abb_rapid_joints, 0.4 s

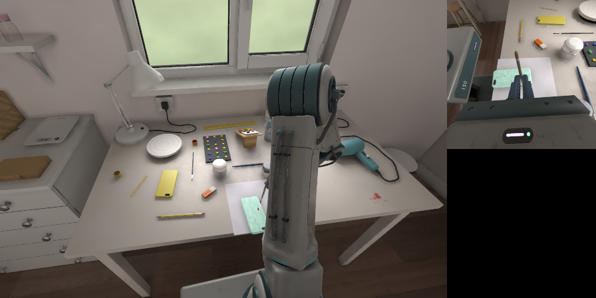R joints 8 32 -39 119 48 87 14, 393 -107 862, -1 76 -65, 100 1 0, 5. Torso joints 403. Base. Head -11 42. Camera 5 134 1420, 72 -14 -67, -20 -98 0
MoveAbsJ [7.7,32.4,-39.0,118.8,48.3,86.6,13.5], vmax, fine, tool0;
g_MoveTo 5.0;
Set_torso [402.5];
Set_base [0.0,0.0,0.0];
Set_head [-11.3,42.4];

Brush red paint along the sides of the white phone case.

MoveAbsJ [7.4,33.6,-37.9,116.2,48.6,87.5,14.6], vmax, fine, tool0;
g_MoveTo 0.4;
Set_base [-0.1,0.0,0.0];
